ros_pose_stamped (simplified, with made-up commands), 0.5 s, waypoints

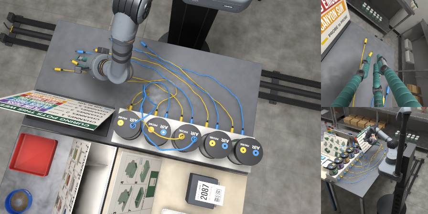R 446 -450 126, -25 -73 -64, -26 -59 77, 24. Base. Camera 769 -69 1058, -20 -1 -98, -19 98 3
pose: {position: {x: 0.4465, y: -0.4495, z: 0.1264}, orientation: {x: 0.889, y: -0.176, z: -0.058, w: 0.420}}
gripper: {position: 0.0239}
base: {forward: 0.0000, left: 0.0000, turn_left: 0.000}

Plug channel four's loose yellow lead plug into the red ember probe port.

pose: {position: {x: 0.4263, y: -0.4959, z: 0.0379}, orientation: {x: 0.857, y: -0.127, z: -0.078, w: 0.494}}
base: {forward: 0.0000, left: -0.0001, turn_left: 0.000}
